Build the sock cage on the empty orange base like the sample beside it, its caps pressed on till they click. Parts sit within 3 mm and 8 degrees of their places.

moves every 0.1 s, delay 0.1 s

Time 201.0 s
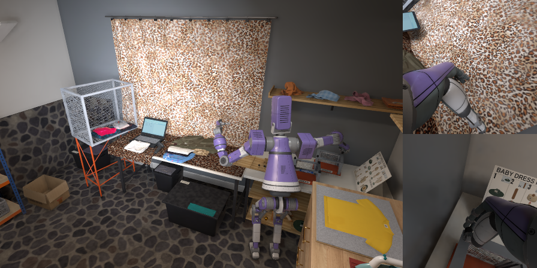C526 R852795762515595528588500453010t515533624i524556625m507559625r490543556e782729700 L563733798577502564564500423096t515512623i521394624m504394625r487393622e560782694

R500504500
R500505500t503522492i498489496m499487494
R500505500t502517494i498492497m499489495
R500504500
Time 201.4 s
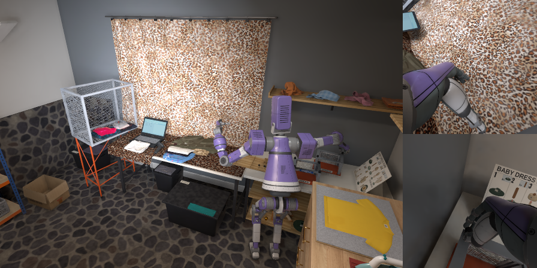C526 R852797762515595528588500453010t516533624i525557625m506559625r490543556e782730701 L563733798577502564564500423096t515512623i521394624m504394625r487393622e560782694

R500504500
R500505500m500490495
R500504500
hold
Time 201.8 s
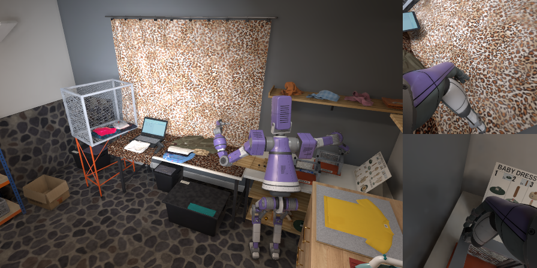C526 R852799762515595528588500453010t516532624i524557626m506558625r490543556e781731701 L563733798577502564564500423096t515512623i521394624m504394625r487393622e560782694

Rt501519494i498490497m499489495
hold
Rt502521493i498490496
R500502500t503531486i497485493m499484491
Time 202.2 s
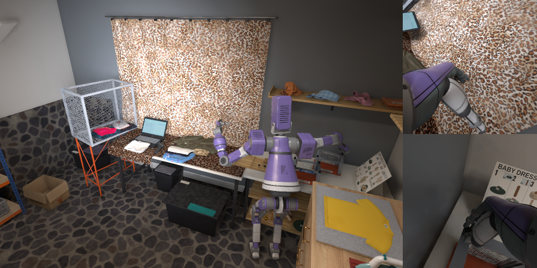C526 R852799762515595528588500453010t516532624i524557626m506558625r490543556e781731701 L563733798577502564564500423096t515512623i521394624m504394625r487393622e560782694

R500504500t504534484i496483492m499483490
R500505500t504535483i496483492m499481490
R500507499t504534484
R500508500t503533484
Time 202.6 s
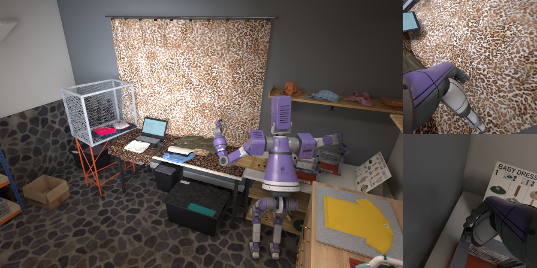C526 R852799762515595528588500453008t516534623i526555625m507559625r490543556e781731702 L563733798577502564564500423096t515512623i521394624m504394625r487393622e560782694

R501510501t503534484i494485493m496479488
R501511500
R500513499t505535483i494484493m495481491
R499514499
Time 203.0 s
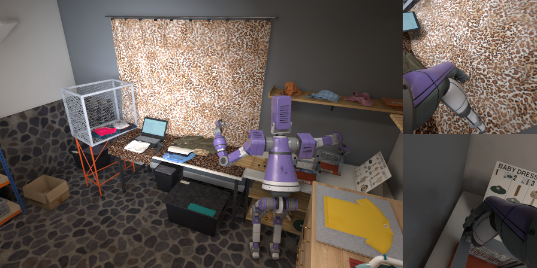C526 R852800763515595528588500453008t515533624i524555625m507559624r490543556e781732702 L563733798577502564564500423096t515512623i521394624m504394625r487393622e560782694

R501501501500500500500
hold
hold
hold
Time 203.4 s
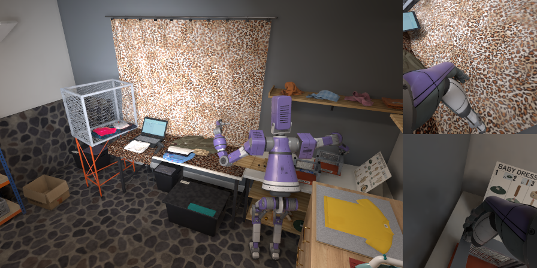C526 R853799763516595528588499453008t515533624i524554625m509559625r490543556e781732702 L563733798577502564564500423096t515512623i521394624m504394625r487393622e560782694

hold
hold
R501501500
hold
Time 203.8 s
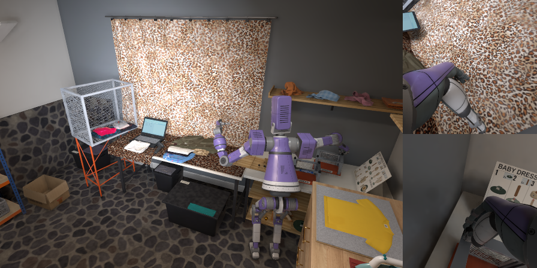C526 R852799763516595528588500453008t514533624i524554625m509559625r490543556e781731702 L563733798577502564564500423096t515512623i521394624m504394625r487393622e560782694

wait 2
Rt505529488i496487494m496484492
Rt502512497i498495498m498494498
R501502500t500499500i500501500m501500500
Rt500499500m501502500
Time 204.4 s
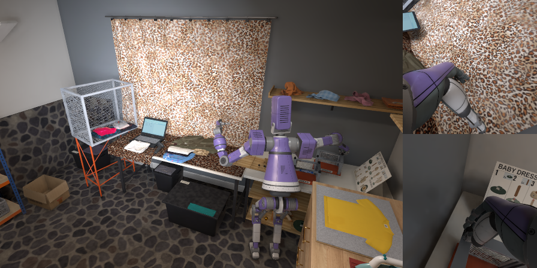C526 R853799763516595528588500453010t515532624i524555625m507559625r490543556e781731702 L563733798577502564564500423096t515512623i521394624m504394625r487393622e560782694

Rt500499499i500502500m501503500
Rt500499499i500502500m501503500
Rt500497500i500506500m501506501r500500501
Rt500491500i500513500m500512501r500499505
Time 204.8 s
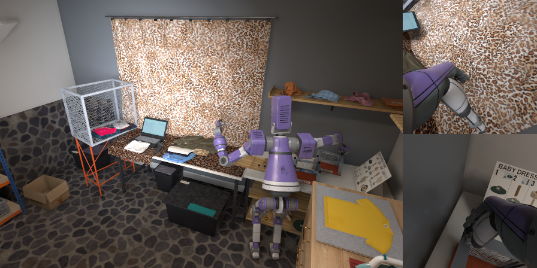C526 R853800763516595528588500453015t514529624i524557625m509561624r490543556e781732702 L563733798577502564564500423096t515512623i521394624m504394625r487393622e560782694

Rt500492501m500513501r500497506
Rt501497500m498505500r500498507
Rm498500500r500499505
Rm498498500
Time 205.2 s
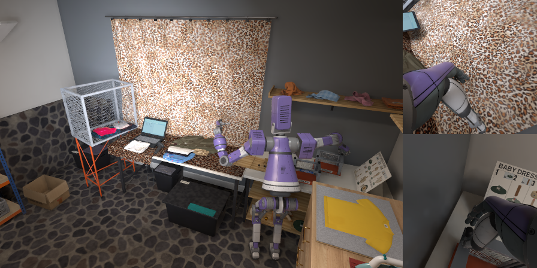C526 R853800763516595528588500453034t515522624i524570625m508572625r490540563e781732702 L563733798577502564564500423096t515512623i521394624m504394625r487393622e560782694

hold
Ri499500500r500500501
R500499500
R501492499
R503484498
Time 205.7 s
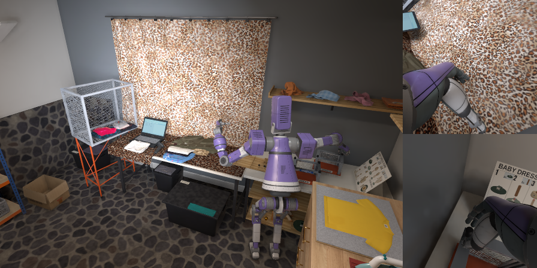C526 R853798763516595528588500453032t515523624i523570625m506571625r490540566e781731702 L563733798577502564564500423096t515512623i521394624m504394625r487393622e560782694

R509485494
R513493490
R510499493
R504500497
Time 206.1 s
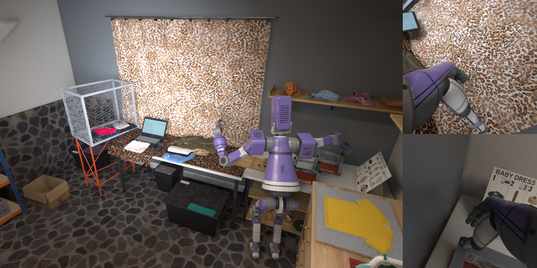C526 R857795759515595528588500453032t515523624i523570625m506571625r490540566e782730700 L563733798577502564564500423096t515512623i521394624m504394625r487393622e560782694

hold
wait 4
R500500499
hold
hold
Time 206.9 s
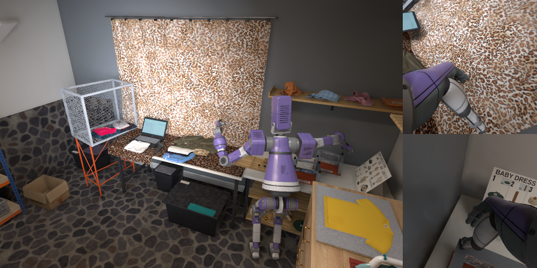C526 R857794759516595528588500453032t515523624i523570625m506571625r490540566e782730700 L563733798577502564564500423096t515512623i521394624m504394625r487393622e560782694

hold
R500501500
R500503501
R499505501
R499507501t500500501
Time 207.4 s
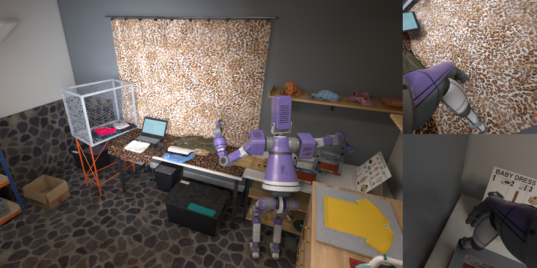C526 R857795759516595528588500453032t515524624i523570625m506571625r490540566e782730700 L563733798577502564564500423096t515512623i521394624m504394625r487393622e560782694

R500509501
R501511501
R501513501
R501516501t499498501
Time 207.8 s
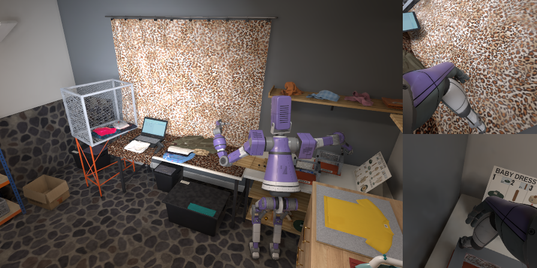C526 R857795759515594530588501453030t516525624i523570625m506571625r490540566e782731700 L562733798577502564564500423096t515512623i521394624m504394625r487393622e560782694

R501518501t498498501
R502519501
R503503502500500500500t497497501
R503503502498500500500t497496502
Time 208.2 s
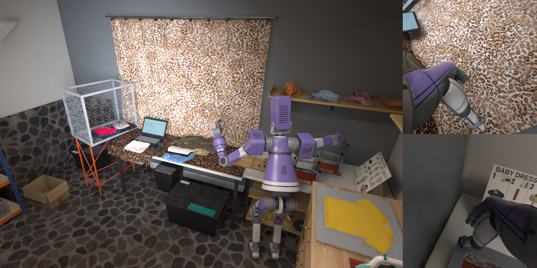C526 R856795759513594531588503453030t516525624i523570625m506571625r490540566e782731699 L562733798577502564564500423096t515512623i521394624m504394625r487393622e560782694

Rt497496501
hold
hold
hold
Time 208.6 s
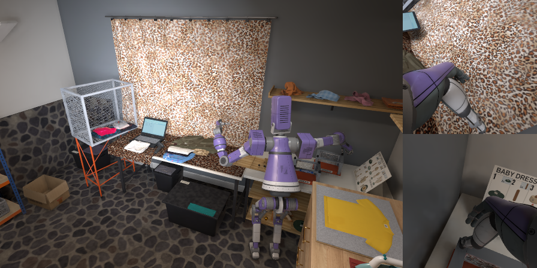C526 R857795759514595529588502453031t515524625i523570625m506571625r490540566e782731700 L563733798577502564564500423096t515512623i521394624m504394625r487393622e560782694

R499494501499500498500
R494484501
R477478500499500500500t501500500
R459478498t501501499
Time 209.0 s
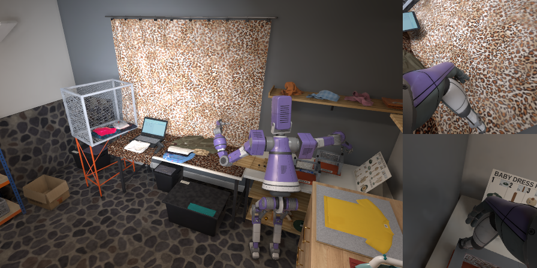C526 R852789760515595528588500453034t514522625i523570625m506571625r490540566e784728695 L563733798577502564564500423096t515512623i521394624m504394625r487393622e560782694

R446485497t501502499
R438493498
R437499498500500500500
R435502497
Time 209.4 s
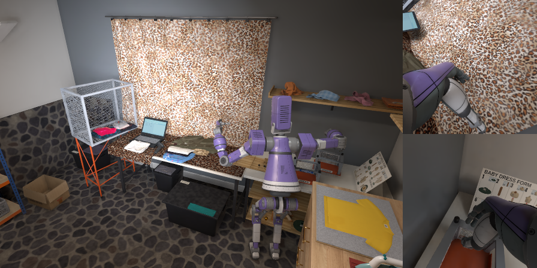C526 R827785758516594529588500453032t515523624i523570625m506571625r490540566e787728683 L563733798577502564564500423096t515512623i521394624m504394625r487393622e560782694

R434503496
R436503497
R436504498e499496512
R435504498e498493519
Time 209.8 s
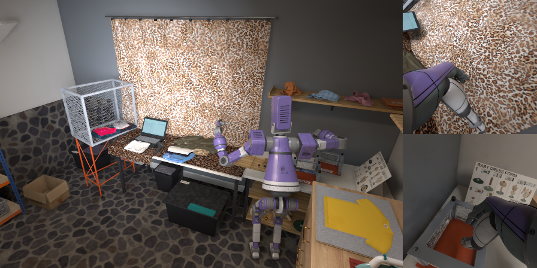C526 R800786757516594529588500453032t515524624i523570625m506571625r490540566e787727684 L563732798577502564564500423096t515512623i521394624m504394625r487393622e560782694

R434504497498500501500
R435504497497500502500
R436503498496500503500
R435503498495500503500e483492545
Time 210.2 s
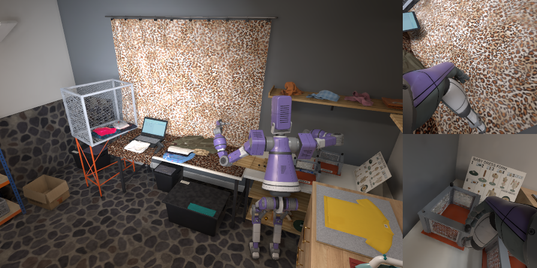C526 R772787755515595527588500453032t515524624i523570625m506571625r490540566e783725696 L563733798577502564564500423096t515512623i521394624m504394625r487393622e560782694

R435503498494500503500e479492547
R434503498493500504500e472486551
R434504498493500504500e465480552
R435504498493500504500e458479550 Le500499499
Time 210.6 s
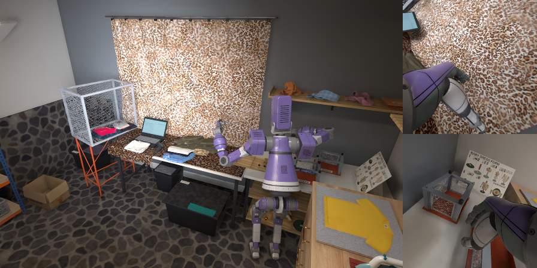C526 R744788754511598519588499453032t515524624i523570625m506571625r490540566e771719717 L563733798577502564564500423096t515512623i521394624m504394625r487393622e560782694

R435505498492500504500e455485546
R437507498492500504500e455498541
R435507498493500504500e454510537
R435509498493500504500e452512533
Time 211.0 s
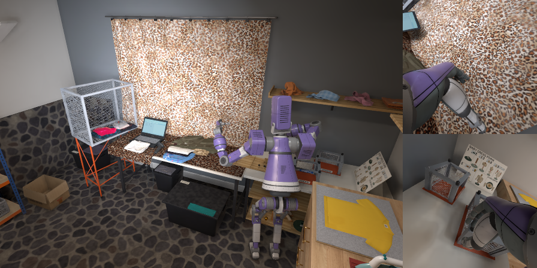C526 R716791753507599509588498453032t515524624i523570625m506571625r490540566e751717736 L563732798577502564564500423096t515512623i521394624m504394625r487393622e559782694

R436512498494500504500
R437515498495500503500
R438519497495500502500
R439521497496500503500
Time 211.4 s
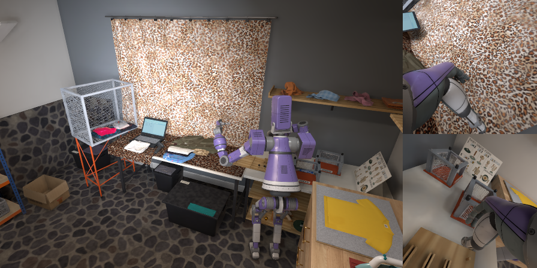C526 R688797751503600500588497453032t515524624i523570625m506571625r490540566e728724746 L563733798577502564564500423096t515512623i521394624m504394625r487393622e560782694

R441527497
R446534498
R457541498
R469544498e468538495
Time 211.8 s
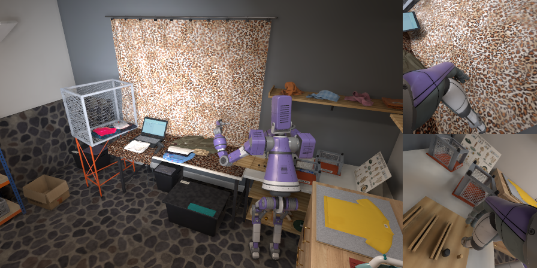C526 R665812750502600498588497453032t515524624i523570625m506571625r490540566e706737748 L563733798577502564564500423096t515512623i521394624m504394625r487393622e560782694

R483538499e483538493
R494528500e494531493
R500514500e500516496
R500506499
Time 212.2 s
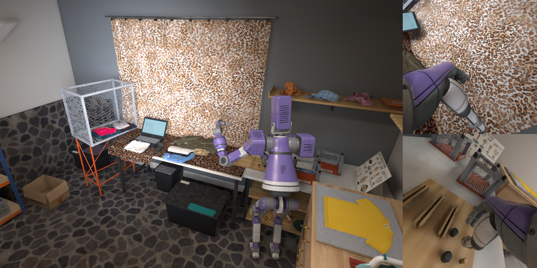C526 R660824749502600498588498453032t515524624i523570625m506571625r490540566e701749746 L563732798577502564564500423096t515512623i521394624m504394625r487393622e559782694

R500501500
hold
R501500501
R503502506e503505499
R504505511501500501500e505510497
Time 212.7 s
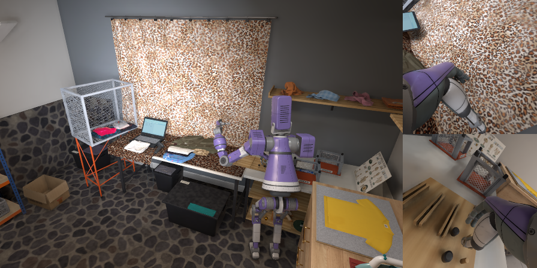C526 R661824750501600499588498453032t515524624i523570625m506571625r490540566e702750745 L563733798577502564564500423096t515512623i521394624m504394625r487393622e559782694

R505510511e504511497
R504514509501499501500e502513496
R502516505e500514495
R500513501e499512495
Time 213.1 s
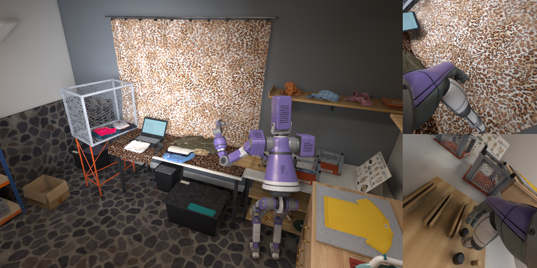C526 R662830754500600500589500454032t515524624i523570625m506571625r490540566e703756744 L563733798577502564564500423096t515512623i521394624m504394625r487393622e559782694

R500508500
hold
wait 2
Rt500504500i500496500m500495500
hold
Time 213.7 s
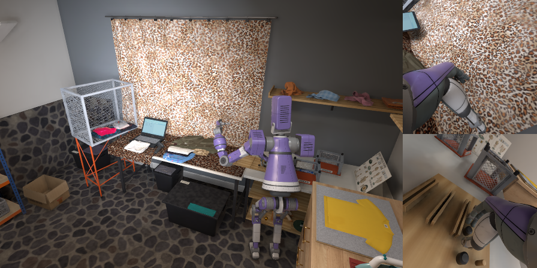C526 R662832754500600500589500454031t515524624i523570625m506570625r490540566e702758743 L563733798577502564564500423096t515512623i521394624m504394625r487393622e559782694

Rt500504500i500496500m500495500
Rt500504500i500496500m500495500
Ri500496500m500495500
Rt500503500i500496500m500495500
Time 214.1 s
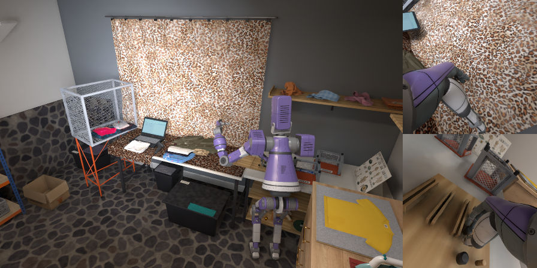C526 R662832754500600500589500454019t515529624i523564625m506563625r490540566e702758743 L563733798577502564564500423096t515512623i521394624m504394625r487393622e559782694

Rt500503500i500496500m500495500
Rt500504500i500496500m500495500
Rt500499500i500495500m500500499
Ri500497500
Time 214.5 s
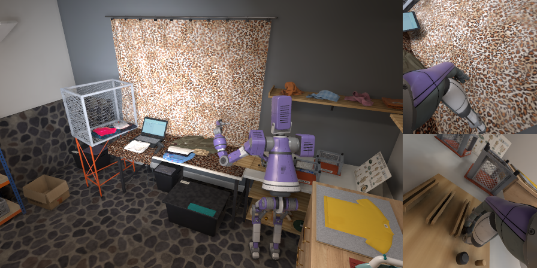C526 R662832754500600500589500454013t515531625i524560625m506559626r490540566e702758743 L563733798577502564564500423096t515512623i521394624m504394625r487393622e559782694

Rt501512497i499496499m500494498r500500499
Rt502522493i499494497m499489496r500500497
Rt502519494m499491497
Rt502520493i499492496m499490495r500500497
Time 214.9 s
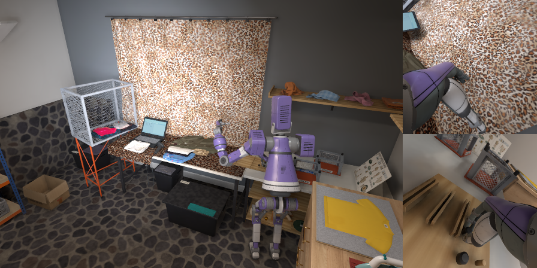C526 R662832754500600500589500454011t515532624i524559625m506558625r490540564e702758743 L563733798577502564564500423096t515512623i521394624m504394625r487393622e559782694

R500496500i498491497r500500497
R500487500e501487505
R500479500r500500497e501477508
R501476500e502474509
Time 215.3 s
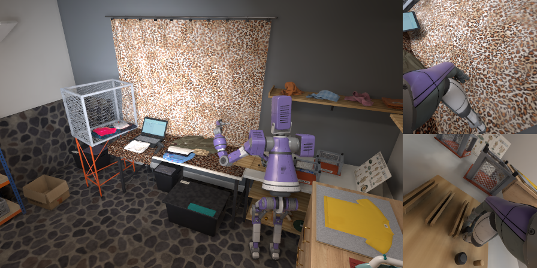C526 R662828754500600500589500454010t516533624i524559625m506558625r490540561e703752745 L563732798577502564564500423096t515512623i521394624m504394625r487393622e559782694

R509471502500499500500t501518494r500501497e510471509
R521464505500497500500e520462509 L500500500
R535462508500495500500t501520493i498490496m500489495r500501498e533461506
R545468509499494500500t501523492i498489496m500488495r500501499e542470501
